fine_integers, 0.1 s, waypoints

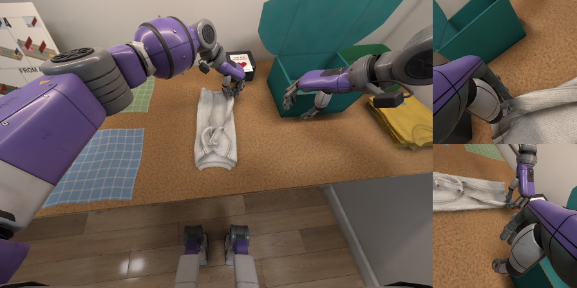R 445 -226 128, 0 0 -100, 71 70 0, 34, tips 15 22 124, 21 72 125, 4 72 125, -13 72 121. L 610 -62 36, 0 0 -100, -11 99 0, 0, tips 16 -42 122, 21 -56 125, 4 -56 124, -12 -52 122. Base. Head 0 62. Camera 170 0 443, 47 0 -88, 0 -100 0
44467,-22610,12775,-12117,-28979,-43,3430,1537,2231,12397,2097,7153,12500,371,7170,12509,-1295,7227,12150,60993,-6164,3598,1681,-31363,41,0,1571,-4197,12233,2084,-5638,12498,443,-5569,12425,-1245,-5205,12205,0,0,0,3,10832

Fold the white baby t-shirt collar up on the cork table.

44506,-22638,12748,-12003,-29067,-43,3438,1549,2218,12399,2094,7160,12498,374,7178,12506,-1292,7235,12146,61907,-4148,3992,2541,-31304,38,53,1653,-5009,11926,2036,-4859,12204,467,-5330,12297,-1244,-5151,12202,-14,53,1,118,10741
